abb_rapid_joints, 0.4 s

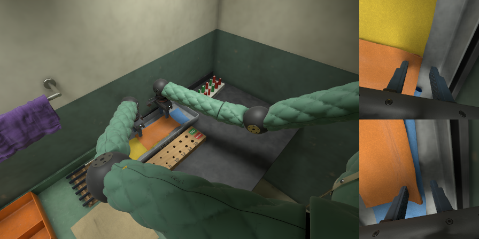R joints 41 -5 -14 52 4 -91 105, 956 -62 39, 4 0 -100, 100 -1 4, 40. L joints 67 20 -93 55 76 -67 -52, 957 134 39, 3 0 -100, 100 0 3, 40. Torso joints 899. Base. Camera 291 411 854, 51 -45 -73, -70 -71 -4
T_ROB_R: MoveAbsJ [41.0,-5.5,-13.5,52.2,4.2,-90.6,104.5], vmax, fine, tool0;
T_ROB_R: g_MoveTo 40.3;
T_ROB_L: MoveAbsJ [67.0,19.7,-92.7,54.8,76.0,-67.3,-51.8], vmax, fine, tool0;
T_ROB_L: g_MoveTo 39.6;
Set_torso [899.0];
Set_base [0.0,0.0,0.0];

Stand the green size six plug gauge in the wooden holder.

T_ROB_R: MoveAbsJ [40.3,-5.3,-13.4,56.6,3.9,-93.3,104.6], vmax, fine, tool0;
T_ROB_L: MoveAbsJ [68.2,21.4,-92.2,58.6,75.2,-68.5,-49.8], vmax, fine, tool0;
Set_base [0.0,-0.1,0.0];
